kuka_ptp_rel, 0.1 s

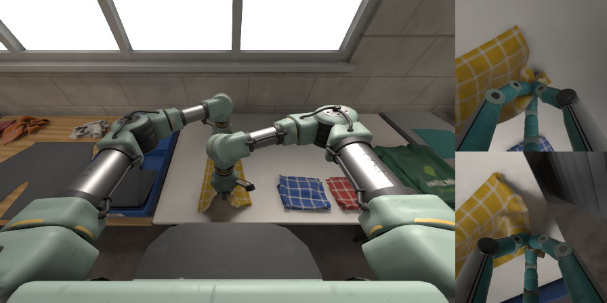R joints 84 12 -101 114 112 -96 11, 359 11 968, -6 1 -100, -51 86 4, 3, tips 0 -11 146, 2 3 146, -12 7 146. L joints 79 9 -87 67 102 -99 -90, 614 23 971, 16 1 -99, 99 1 16, 2, tips 0 7 148, 7 -5 147, -10 -5 147. Torso joints 469. Base. Head 0 49. Camera 106 0 1502, 66 0 -75, 0 -100 0

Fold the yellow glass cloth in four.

R: PTP_REL {A1 1.88, A2 0.03, A3 0.55, A4 0.57, A5 2.05, A6 -0.11, A7 0.29}
R: GRIP(21.4)
L: PTP_REL {A1 1.41, A2 0.15, A3 0.08, A4 0.44, A5 1.71, A6 -1.17, A7 0.66}
L: GRIP(32.0)
